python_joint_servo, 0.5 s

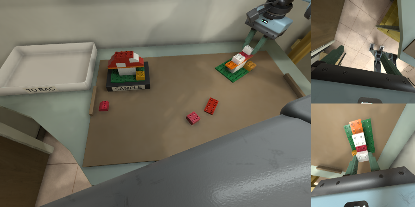R joints 132 72 -104 86 -86 87 89, 509 -514 100, 1 0 -100, 97 25 1, 30. L joints 28 99 8 137 101 -87 47, 332 374 137, 0 0 -100, 0 -100 0, 110. Torso joints 367. Base. Head -20 58. Camera 193 -24 454, 50 -18 -85, -34 -94 0
right.servo_j([2.308, 1.251, -1.821, 1.503, -1.504, 1.521, 1.560])
right.gripper.move(0.030)
left.servo_j([0.488, 1.735, 0.134, 2.387, 1.757, -1.520, 0.827])
left.gripper.move(0.110)
torso.move(0.367)
base.move(0.000, 0.000, 0.000)
head.move(-0.349, 1.013)

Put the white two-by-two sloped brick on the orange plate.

right.servo_j([2.278, 1.251, -1.826, 1.497, -1.508, 1.486, 1.553])
right.gripper.move(0.000)
left.servo_j([0.465, 1.753, 0.148, 2.385, 1.764, -1.503, 0.827])
